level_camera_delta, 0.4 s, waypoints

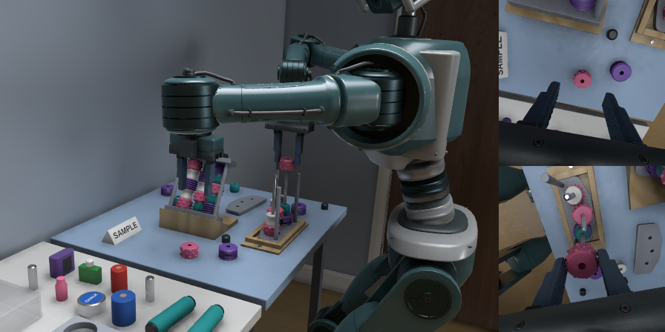R 108 320 1191, 0 100 0, -90 0 43, 40. L -105 357 1057, -2 100 0, 90 2 -43, 56. Base. Camera 510, 1 28 96, 100 -4 0

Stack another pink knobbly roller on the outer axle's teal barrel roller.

R499554499499501500487 L500500500501501499500 B500500500
